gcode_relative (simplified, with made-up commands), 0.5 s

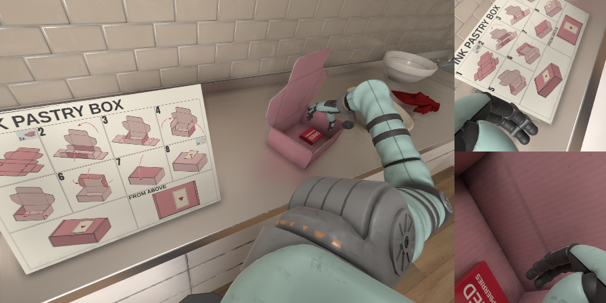R 134 -757 75, -6 -30 -95, 98 -20 0, 65, tips 13 1 104, 18 78 105, 3 78 105. L 348 165 183, 0 0 -100, -50 87 0, 42, tips 12 -12 105, 17 -67 105, 3 -67 105. Base. Head -55 42. Camera 95 -70 498, 35 -61 -71, -82 -57 9

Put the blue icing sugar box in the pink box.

T1 G91 G1 X5.2 Y95.5 Z42.8 A3.9 B1.3 C17.0 S65.1
T2 G91 G1 X0.0 Y0.0 Z0.0 A0.0 B0.0 C0.0 S42.3
